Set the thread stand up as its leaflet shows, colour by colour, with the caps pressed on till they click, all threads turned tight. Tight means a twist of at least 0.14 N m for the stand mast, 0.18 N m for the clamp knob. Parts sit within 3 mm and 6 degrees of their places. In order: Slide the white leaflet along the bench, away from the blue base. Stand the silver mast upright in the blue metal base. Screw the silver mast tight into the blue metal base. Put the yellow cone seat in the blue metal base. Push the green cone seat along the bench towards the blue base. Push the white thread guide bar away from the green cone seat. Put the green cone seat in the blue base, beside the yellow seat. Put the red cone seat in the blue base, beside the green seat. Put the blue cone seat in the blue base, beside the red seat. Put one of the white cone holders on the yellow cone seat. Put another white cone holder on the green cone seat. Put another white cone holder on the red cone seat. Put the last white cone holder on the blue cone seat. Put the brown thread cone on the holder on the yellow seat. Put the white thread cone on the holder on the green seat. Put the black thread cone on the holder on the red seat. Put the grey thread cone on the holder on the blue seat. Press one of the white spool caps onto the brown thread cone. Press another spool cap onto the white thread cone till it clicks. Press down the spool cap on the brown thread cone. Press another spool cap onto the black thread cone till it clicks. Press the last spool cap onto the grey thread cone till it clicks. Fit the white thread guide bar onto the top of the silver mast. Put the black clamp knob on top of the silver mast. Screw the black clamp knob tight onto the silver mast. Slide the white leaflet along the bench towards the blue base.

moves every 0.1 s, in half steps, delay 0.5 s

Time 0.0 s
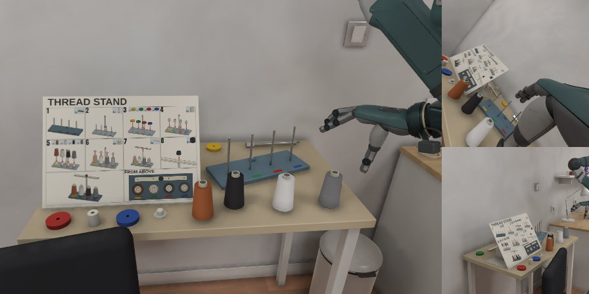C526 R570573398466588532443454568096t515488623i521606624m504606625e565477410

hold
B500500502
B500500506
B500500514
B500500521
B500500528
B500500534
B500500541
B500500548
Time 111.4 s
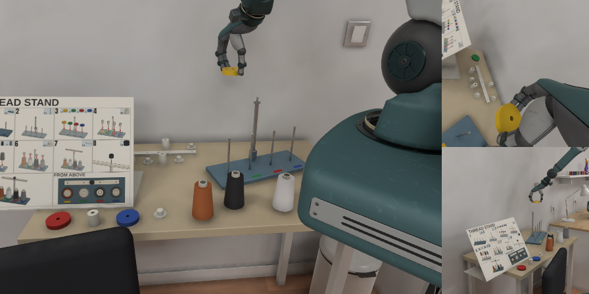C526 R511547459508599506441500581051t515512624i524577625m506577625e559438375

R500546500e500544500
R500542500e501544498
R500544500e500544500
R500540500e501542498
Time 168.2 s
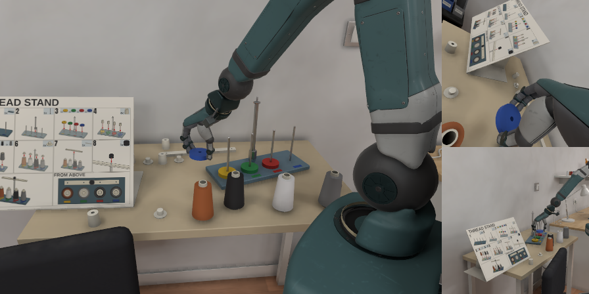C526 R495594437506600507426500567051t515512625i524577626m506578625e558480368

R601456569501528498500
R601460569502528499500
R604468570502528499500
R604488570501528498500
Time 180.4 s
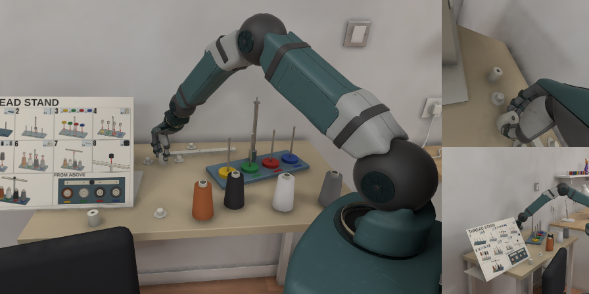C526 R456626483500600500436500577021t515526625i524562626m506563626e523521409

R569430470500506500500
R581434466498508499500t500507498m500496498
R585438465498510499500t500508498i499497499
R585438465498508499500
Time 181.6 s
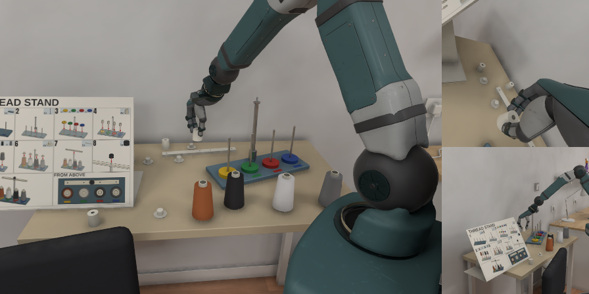C526 R491593468500600500446500584019t515528624i524562625m507563625e549488386

R535510487
R519522493499502498500
R509518498
hold
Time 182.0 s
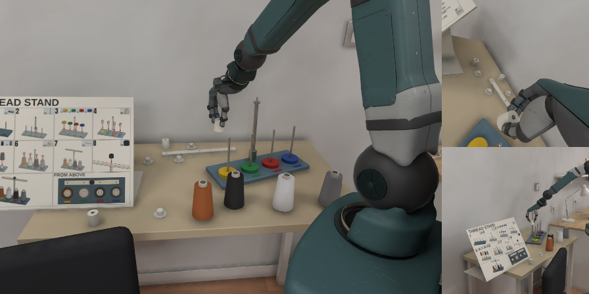C526 R506583461499600501452499588019t515528624i524562625m507563625e559481374

hold
hold
hold
R499508502502500501500
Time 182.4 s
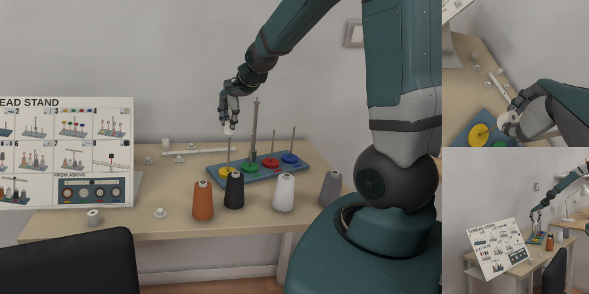C526 R511586459500600500454500589019t515528624i524562625m507563625e560481373

R499516502504498501500
R499522502
R500524500502500501500
R500534500
R502546501499504502500
R501556502495514509500
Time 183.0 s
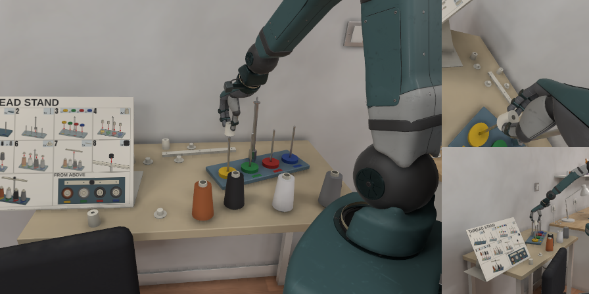C526 R511587459500600501454499589019t515528624i524562625m507563625e560481374

R504558501493526517500
R506554502491536524500
R506548502490540526500
R506546502492538527500
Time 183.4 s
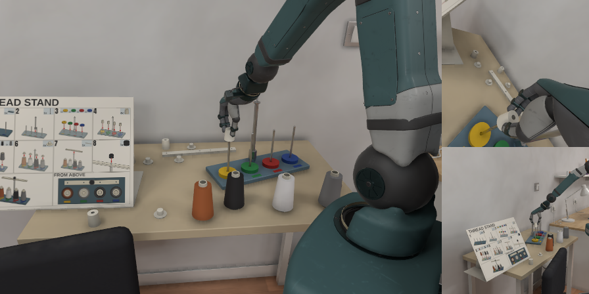C526 R511593460499600502454498589019t515528624i524562625m507563625e558483378

R506546500495534526500
R504548499496524520500
R502546499497514512500
R502538501498506506500
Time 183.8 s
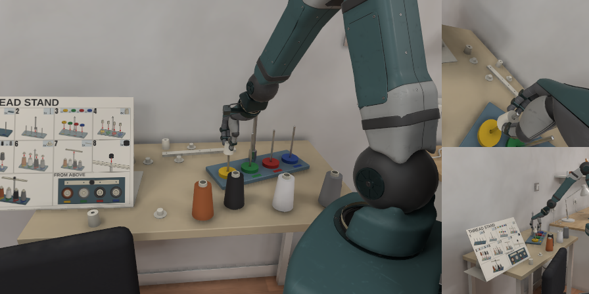C526 R511605460486599497472499596019t515528624i524562625m507563625e555486385

R500526500
R500514500
R500504500500500500500
R500502500
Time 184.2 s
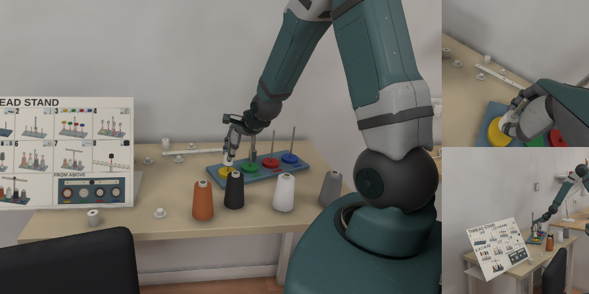C526 R512614460471596498493500600019t515528624i524562625m507563625e552490392

hold
Rt501506499i500498500m500498500
Rt500502500i500499500m500499500
Rt500499500i500501500m500501500
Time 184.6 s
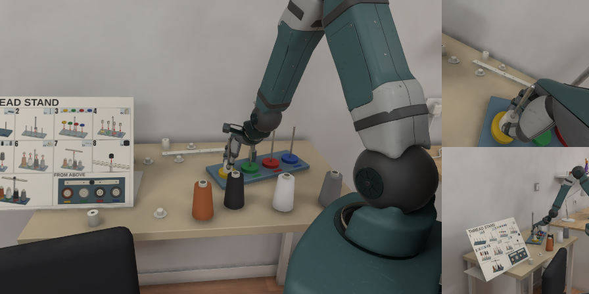C526 R512618460469595498495500600019t515528624i524562625m507563625e551492395

Rt500497500i500503500m500503500
Rt500495500i500505500m500505500
Rt499494500i500508500m500507500
Rt500497500
hold
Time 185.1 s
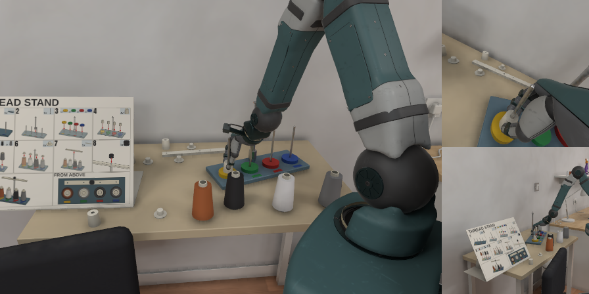C526 R512618460469595498495500600021t516527625i524562625m507563625e551492395

Rt500501500
hold
hold
R499480502
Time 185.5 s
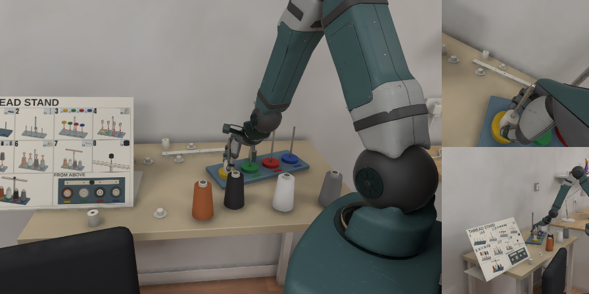C526 R512619460469595498495500600034t515521625i524570625m507570625e551492395

R498456501
R496428501
R494410500500498500500
R491402503501496498500
R487408509501494498500t500496500i500504500m500504501
R472434523502490494500
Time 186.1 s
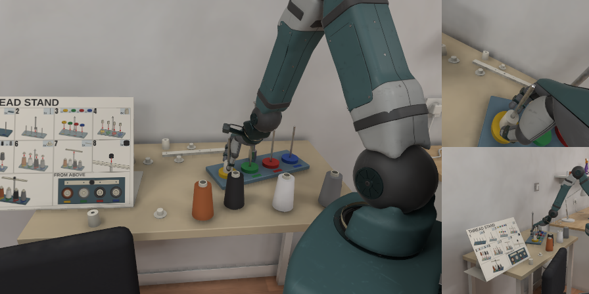C526 R512616460469595498495500600034t515522625i524571625m507571625e552490392

R455462541505484491500t500497500i500503500m500503500
R440494555506476487500
R431512563509472484500
R432520561509470482500
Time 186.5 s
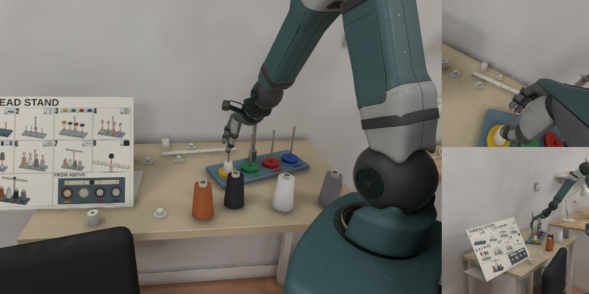C526 R510598460470595498493500600034t515522625i524571625m507571625e558483379

R433522557511468483500
R435520552511468483500
R437520550511470483500
R440520549511470483500
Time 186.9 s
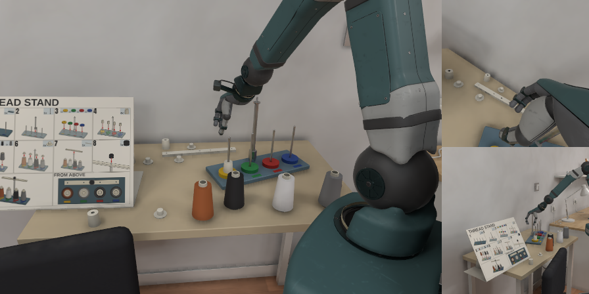C526 R501592469477597497480498598041t515519625i524575625m507575625e553486385

R439520551513468483500
R439520551513468483500
R437520550511470483500
R435520552511470483500
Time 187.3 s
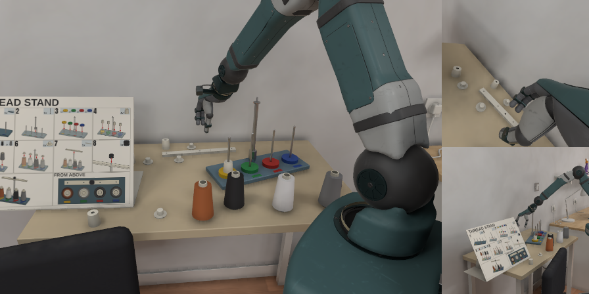C526 R488596481490600501458495591041t515519625i524575625m507575625e544495396

R432522555513470483500
R429526558513470483500
R428530562513472485500
R437538552510478488500
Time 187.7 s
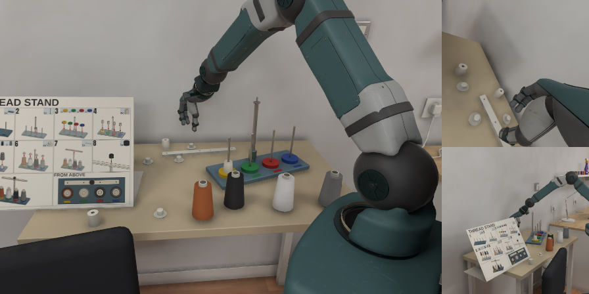C526 R476600492503600508438495579041t515519625i524575625m507575625e536506405

R451546538508486494500
R472544523505492497500
R486536513
R494520505
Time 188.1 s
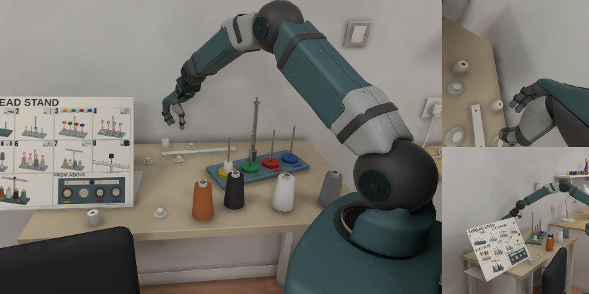C526 R463605504513598517422499563041t515519625i524575625m507575625e527524414

hold
hold
hold
hold
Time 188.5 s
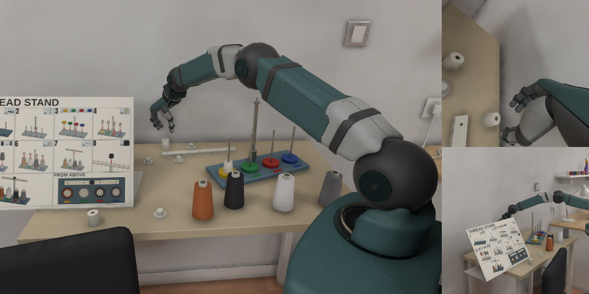C526 R454614511516596523417500555041t515519625i524575625m507575625e523539418

R502516501
R502532499
R502542499
R500538500t500507500i500495500m500495500
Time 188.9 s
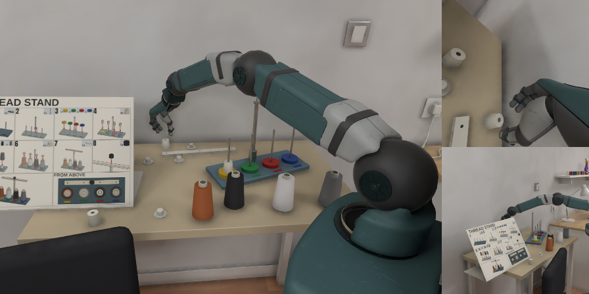C526 R454616512515596523417500555041t515519625i524575625m507575625e522540418

R500532500
R500524500t500506500i500495500m500495500
Rt500501500i500498500m500498500
R500504500t500504499i500498500m500498500
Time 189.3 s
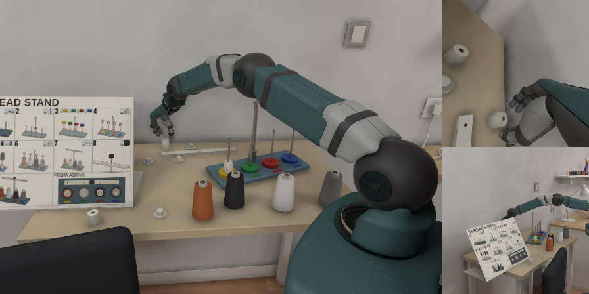C526 R454621511515596523417500556041t515519625i524575625m507575625e522542419

R500500500t500501500i500498500m500498500
Rt500504499
Rt500503500i500495500m500496500
Rt500504500i500495500m500496500
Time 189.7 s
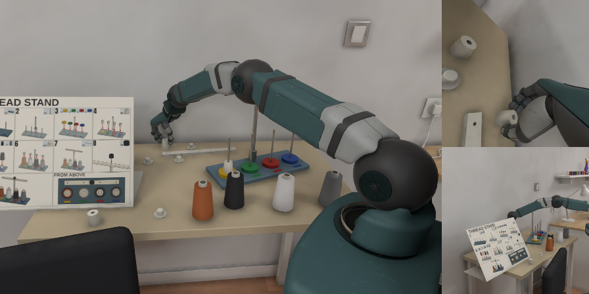C526 R454626511515596523417500556029t515525625i524569625m507570625e522545419

Rt500501500i500494500m500495500
Rt499500500i500499500m499500500
Rt500505499i499498499m500499499
Rt501510498i499497499m500498499
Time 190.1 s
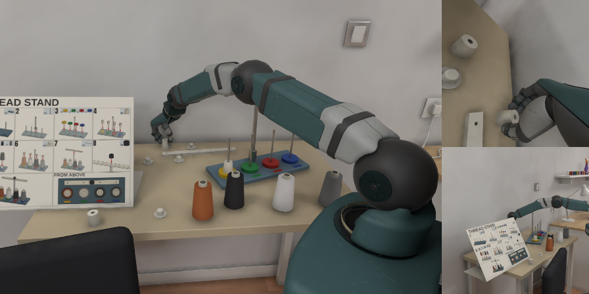C526 R454626511515596523417500556023t516529624i524567626m507567625e522545419

Rm500497499
Ri499495499m500496499
hold
hold
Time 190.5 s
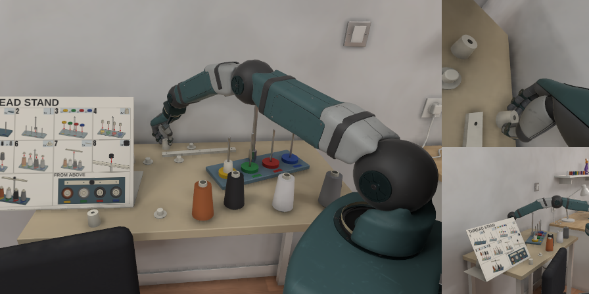C526 R454626511515596523417500556022t515528625i524565626m506565625e522545419

R502482499
R510462495
R532444484500502500500
R555438470500504500500
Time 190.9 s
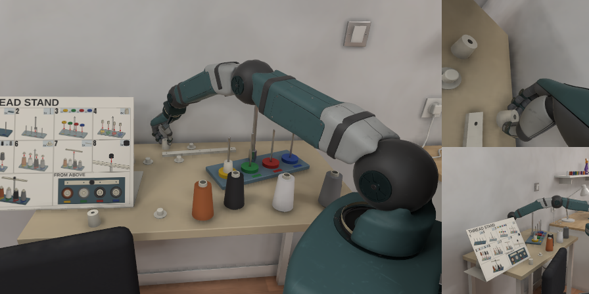C526 R454626511515596523417500556020t515530624i524565626m506565625e522545419

R573442459500506500500
R583448452500506500500
R588454451498506499500
R590454449498508499500
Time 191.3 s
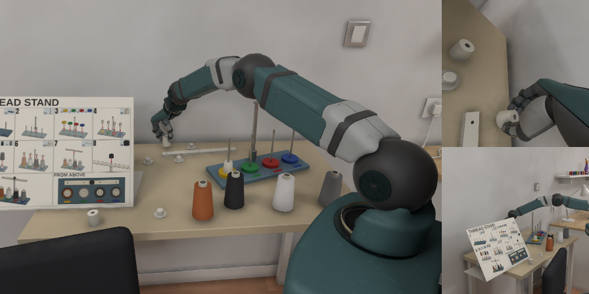C526 R457620510515596523417500556020t515529625i524565626m507564625e523537418

R590454449498508499500
R592454450499508498500
R591454452499508498500
R591454452498510499500
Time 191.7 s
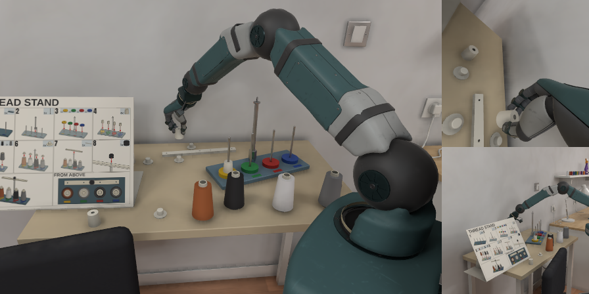C526 R473609501516596523419499559020t515529625i524565626m507564625e532514410

R590454449498510499500
R590456449498510499500
R589456451498512499500
R591456452498512499500
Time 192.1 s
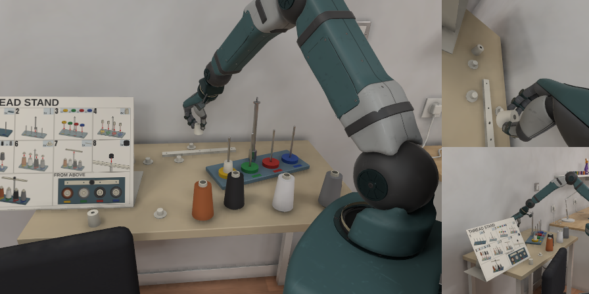C526 R491599490517596522423499564020t515529625i524565626m507564625e543498400

R589456453499512498500
R582462455499512498500
R569478464498510499500
R555498470498508499500
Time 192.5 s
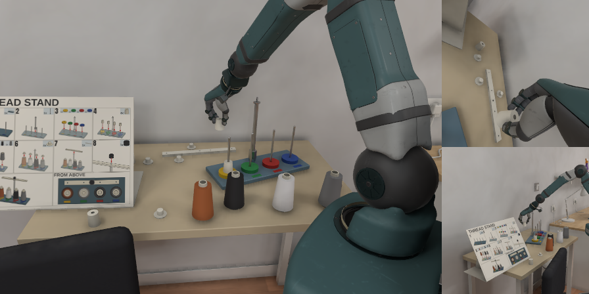C526 R508590480518596521428499569020t515529625i524565626m507564625e554487387

R536516484498506499500
R521524492
R509520498
R504508501
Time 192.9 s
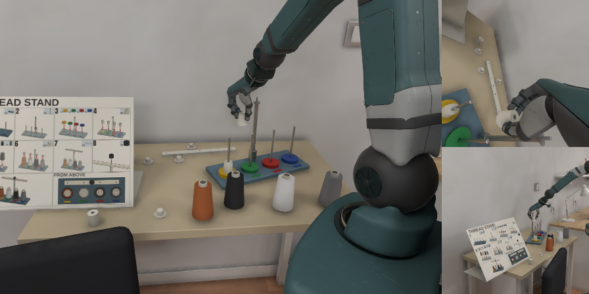C526 R524583470520596519434499575020t515529625i524565626m507564625e562481374

hold
R502498501500500500500
R500500500
hold
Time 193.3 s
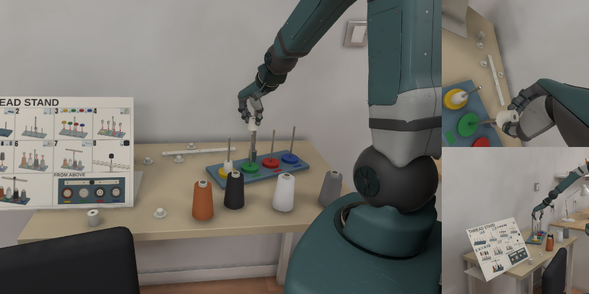C526 R529587467521596518436500577020t515529625i524565626m507564625e563481373

hold
R499506502499502502500
R499514502497506503500
R499520502
R499524502
R500534500
R500546500
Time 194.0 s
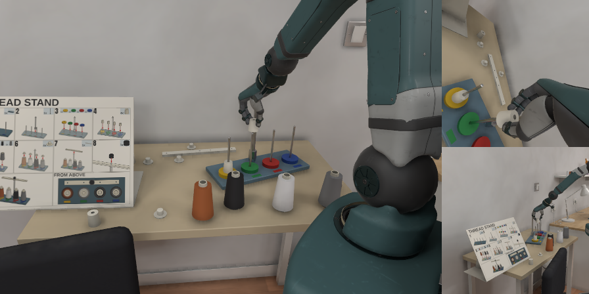C526 R529587467521596518436500577020t515529625i524565626m507564625e563481374

R498562499503494497500
R499572498509486492500
R499576498512480489500
R499574498512480489500
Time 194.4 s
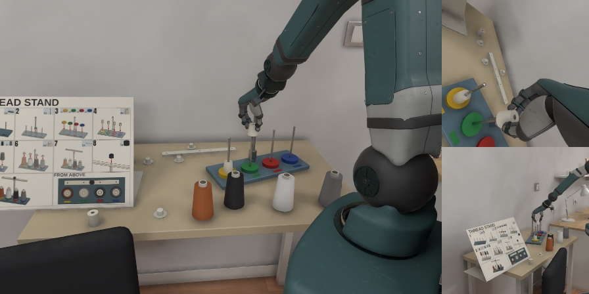C526 R529592468520597516438500578020t515529625i524565626m507564625e562482377

R499564498509486492500
R498552499506492495500
R500538500
R500526500
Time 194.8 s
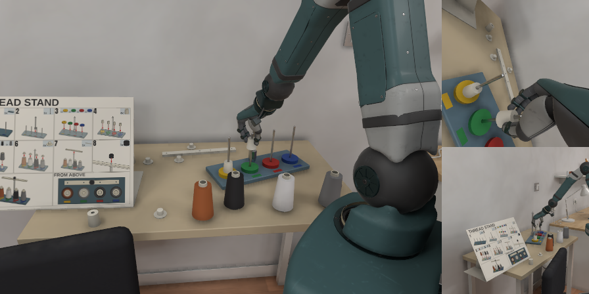C526 R529606468523595522432500573020t515529625i524564626m507564625e558486386

R500514500
hold
Rt502509498i500496499m499497499
hold
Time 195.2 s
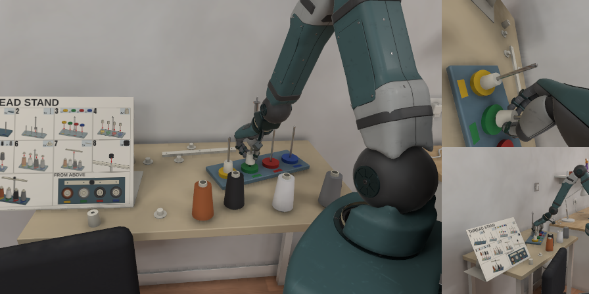C526 R529617467525593528427500568020t515529625i524564626m507564625e555491395

Rt502506498i500497499m500498499
Rt500502500i500499500m501499500
Rt500499500i499501500m501501500
Rt500497500i499503500m500504500
Rt500495500i500505500m500506500
Rt500494500i500507500m500507500
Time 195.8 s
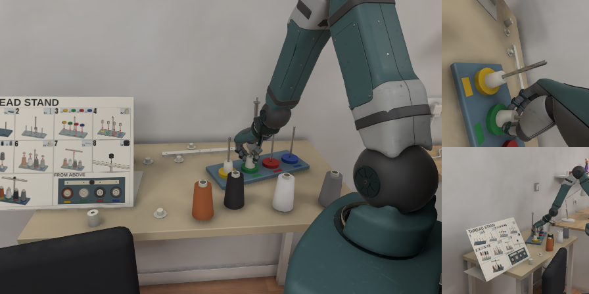C526 R529619467525593528427499568020t515529625i524564626m506564625e554492396

Rt500496500i500505500m500504500
Ri500502500
hold
hold
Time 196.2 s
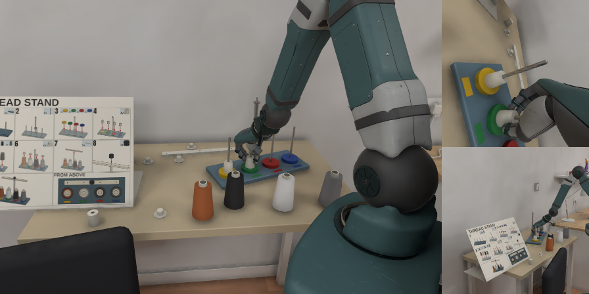C526 R529619467525593528427500568027t515526625i523567626m506568625e554492396

R500478500
R498452499
R495422496
R493402496498500501500
R486396498498500501500
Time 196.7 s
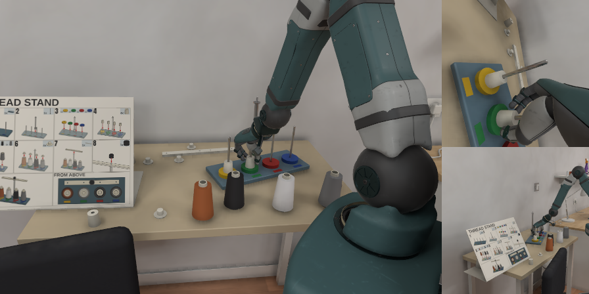C526 R529619467525593528427500568035t515522625i524572626m507572625e554492396

R476404503497500503500t500497500i500503500m500503500
R450434512496500507500
R425466522492504512500
R402494527487508517500
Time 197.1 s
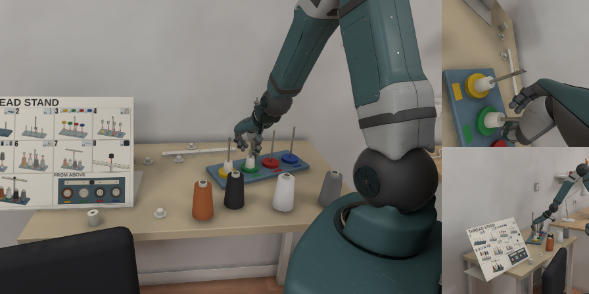C526 R528605467525593527427500568035t515522625i524572626m506572625e558485385

R392506529484514520500
R388510525482518524500
R389512522482522526500
R392512518480524525500
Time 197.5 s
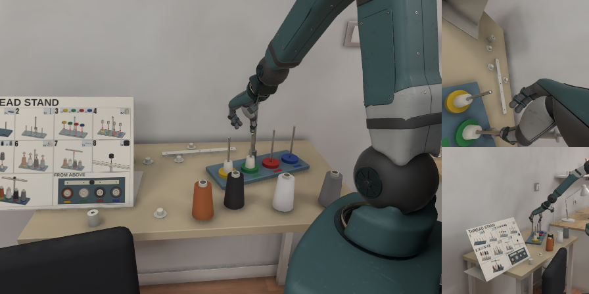C526 R519590469520595524427498569040t515520625i524574626m507574625e559483378

R397512518481526523500
R403510517481526523500
R408510515481526522500
R408510515479528521500
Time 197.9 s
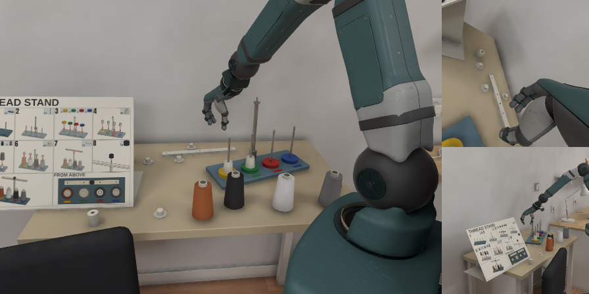C526 R497592474508599510437497577040t515519625i524575626m507575625e550488388

R408510515479528521500
R404512513480528519500
R402512513480528519500
R396516513480528519500
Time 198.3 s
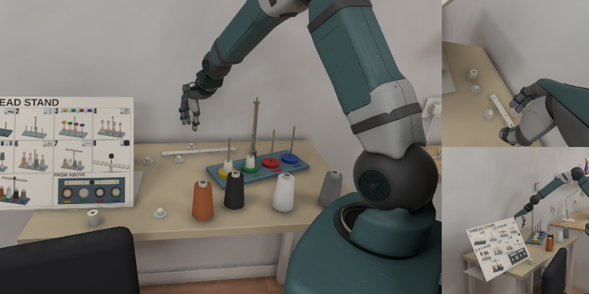C526 R476594477492600496452500588040t515519625i524575626m507575625e541496395

R392520514480526517500
R394534513483522514500
R403548509486518513500
R431566507491512508500
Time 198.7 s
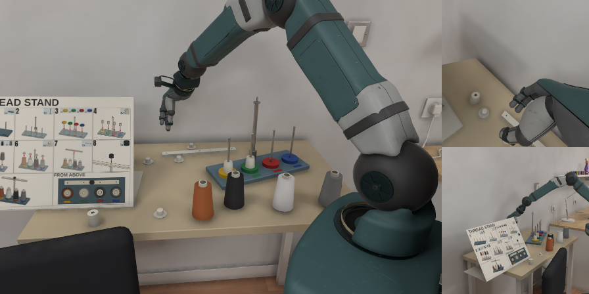C526 R456596480477596484470509595040t515519625i524575626m507575625e531506401

R462572503496506505500
R485562502
R496546501
R500524500
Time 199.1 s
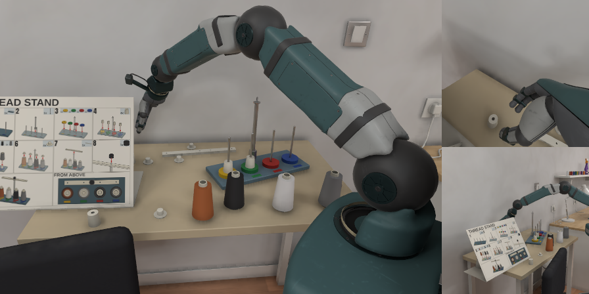C526 R435603482465591476484519597040t515519625i524575626m507575625e519523407

hold
hold
R500500500
hold
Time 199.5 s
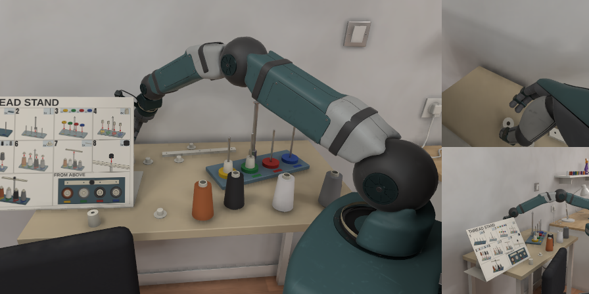C526 R429616483462589475487521597040t515519625i524575626m507575625e515533409

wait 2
R500516500
R499532502
R499542502
R499538502t500506500i500494500m500495500
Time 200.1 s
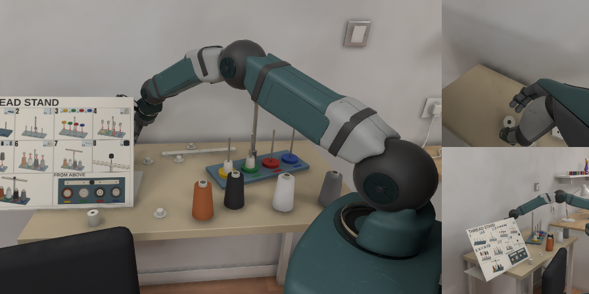C526 R429617483462589476486521597040t515519625i524575626m507575625e515534409

R502532501
R502524501t500506500i500494500m500495500
Rt500502500m500499500
R501506498t500506499i500496499m500497499
R500500500t500502499i500498499m500499499
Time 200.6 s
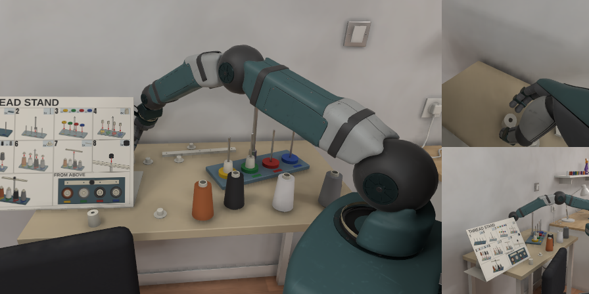C526 R429623483462589476486521597040t515519625i524574626m507574625e514538410

Rt500506499i500496499m500497499
Rt501506498i500496499m500496499
hold
hold
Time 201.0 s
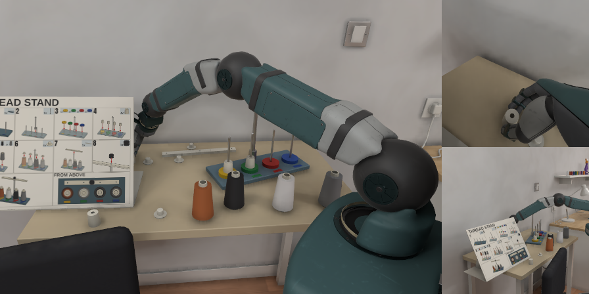C526 R429627483462589476486521597028t515526625i524568626m506569625e513540410

Rt500505499
hold
hold
R500478500
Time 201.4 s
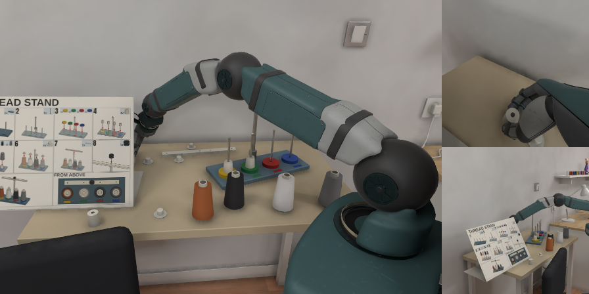C526 R429627483462589476486521597023t515529624i524565625m507568625e513540410

R502454501
R506422500
R515402500500502500500
R535398502500504500500
